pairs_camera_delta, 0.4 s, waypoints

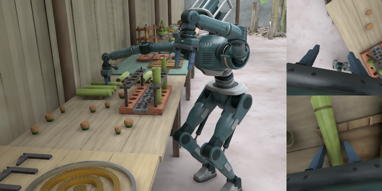R -267 -84 2275, 5 95 30, -20 30 -93, 50. L 177 -132 1319, -11 97 22, -57 -24 79, 77. Base. Camera 1350, -5 -95 -30

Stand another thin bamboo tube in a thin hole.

R: position x=+0 y=+0 z=-1 rotation rx=+0.0 ry=+0.0 rz=+0.1 grip=-40 | L: position x=+0 y=+0 z=+0 | base forward=+0 left=+0 turn_left=+0.0
